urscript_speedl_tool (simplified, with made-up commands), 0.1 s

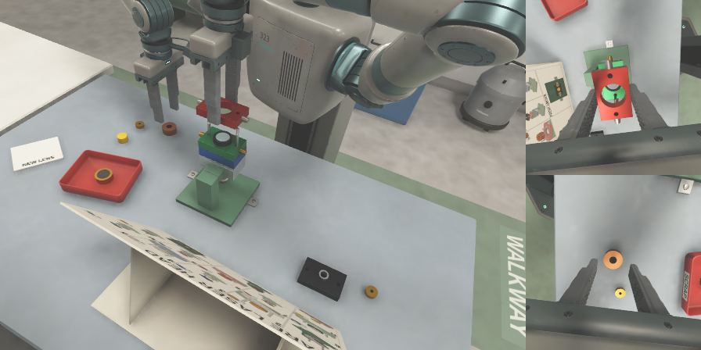R -209 574 749, 0 100 0, -44 0 -90, 56. L -42 401 545, 0 100 0, 44 0 90, 55. Camera 1495, 7 73 68, 100 -9 0

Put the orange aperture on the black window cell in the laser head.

right: speedl(in_tool([0.003, 0.000, 0.092, 0.00, 0.00, 0.00]), a=5)
right: rq_move(144)
left: speedl(in_tool([-0.002, 0.001, 0.070, 0.00, 0.00, -0.04]), a=5)
left: rq_move(165)
